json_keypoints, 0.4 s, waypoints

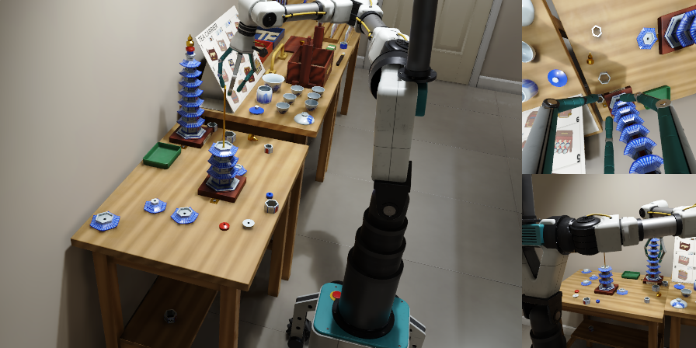R 572 -370 202, 21 4 -98, 73 66 18, 48, tips 0 -30 200, 26 15 199, -26 15 199. Base. Camera 96 1237 979, 18 -81 -55, -97 -25 6
{"arm": {"points": [547.2, -375.0, 318.8, 547.3, -392.5, 195.3, 596.9, -347.7, 207.7], "thumb": [0.0, -30.3, 199.7], "index": [26.5, 15.4, 199.4], "middle": [-26.0, 15.4, 199.4]}, "base": [0.0, 0.0, 0.000]}

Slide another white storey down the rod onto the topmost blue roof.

{"arm": {"points": [543.3, -378.0, 141.2, 549.6, -393.6, 17.6, 594.0, -344.3, 32.3], "thumb": [0.0, -30.8, 200.3], "index": [26.0, 15.6, 199.6], "middle": [-25.6, 15.4, 199.5]}}
